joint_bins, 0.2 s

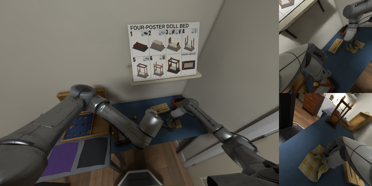R joints 18 40 -23 85 80 -80 -81, 526 -329 15, 0 -1 -100, -10 100 -1, 0, tips 18 48 131, 25 63 134, 6 62 134, -11 47 60. L joints 71 17 -96 129 27 -101 116, 415 -104 232, 0 0 -100, -98 20 0, 32, tips 15 -27 134, 25 -75 135, 7 -75 135, -11 -43 72. Torso joints 863. Base. Head -4 45. Camera 136 -7 784, 70 -5 -71, -7 -100 0

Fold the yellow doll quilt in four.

128 128 128 128 128 128 128 0 127 120 130 129 132 129 129 131 129 128 127 132 128 128 128 128 128 128 128 79 128 128 128 128 128 128 128 128 128 128 128 128 128 128 128 128 128 128
